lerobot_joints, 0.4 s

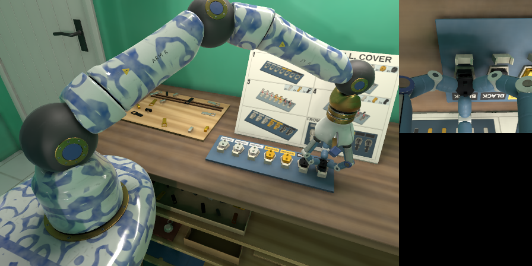R joints 26 62 -46 71 48 64 -136, 448 -443 28, 6 1 -100, 51 86 4, 21, tips 0 -20 132, 16 9 133, -15 8 133. Torso joints 516. Base. Camera -166 -344 496, 76 33 -57, 39 -92 -2
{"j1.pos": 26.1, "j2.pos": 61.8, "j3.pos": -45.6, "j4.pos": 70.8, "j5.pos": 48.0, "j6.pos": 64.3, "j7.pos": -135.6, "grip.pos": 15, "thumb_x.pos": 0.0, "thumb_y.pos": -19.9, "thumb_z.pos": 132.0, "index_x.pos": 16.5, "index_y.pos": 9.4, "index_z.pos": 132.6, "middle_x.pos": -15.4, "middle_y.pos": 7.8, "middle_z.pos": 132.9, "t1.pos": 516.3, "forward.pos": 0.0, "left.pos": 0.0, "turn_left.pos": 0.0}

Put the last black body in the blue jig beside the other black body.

{"j1.pos": 26.7, "j2.pos": 61.8, "j3.pos": -44.4, "j4.pos": 72.1, "j5.pos": 49.3, "j6.pos": 62.3, "j7.pos": -137.0, "grip.pos": 5, "thumb_x.pos": 0.0, "thumb_y.pos": -17.2, "thumb_z.pos": 130.4, "index_x.pos": 13.5, "index_y.pos": 6.2, "index_z.pos": 130.6, "middle_x.pos": -15.2, "middle_y.pos": 6.9, "middle_z.pos": 132.3, "t1.pos": 516.2, "forward.pos": 0.0, "left.pos": 0.0, "turn_left.pos": 0.0}
